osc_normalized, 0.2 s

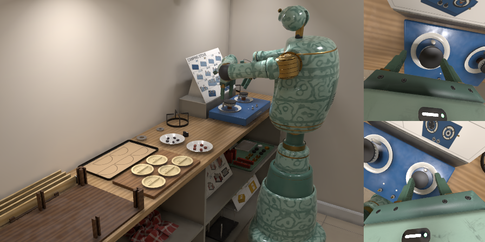R 403 -318 1012, 36 22 -90, 52 -85 0, 53. L 440 -75 1010, 5 0 -100, -20 -98 -1, 87. Base. Camera -263 2016 1706, 40 -84 -37, -90 -43 0

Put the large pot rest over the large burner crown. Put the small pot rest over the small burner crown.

[0.159, -0.236, 0.047, -0.015, 0.045, -0.407, 0.57, 0.210, 0.279, 0.017, -0.045, -0.117, -0.197, 0.15, 0.000, 0.000, 0.000]
